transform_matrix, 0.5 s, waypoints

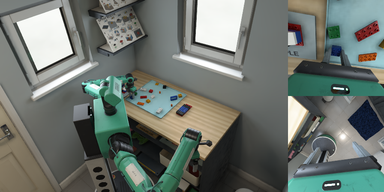R 447 -366 272, 0 0 -100, 0 -100 0, 110. L 241 628 28, -1 0 -100, 58 -81 0, 30. Base. Camera 123 -1094 1374, 11 78 -62, 98 -20 -8
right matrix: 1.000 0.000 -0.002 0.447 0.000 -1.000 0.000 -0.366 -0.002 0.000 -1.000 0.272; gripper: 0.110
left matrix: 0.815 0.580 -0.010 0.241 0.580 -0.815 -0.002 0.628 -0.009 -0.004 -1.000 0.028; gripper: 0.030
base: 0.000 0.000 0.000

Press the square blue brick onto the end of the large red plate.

right matrix: 1.000 -0.001 -0.002 0.447 -0.001 -1.000 0.000 -0.366 -0.002 0.000 -1.000 0.272
left matrix: 0.815 0.580 -0.008 0.260 0.580 -0.815 -0.001 0.617 -0.007 -0.003 -1.000 0.074; gripper: 0.017
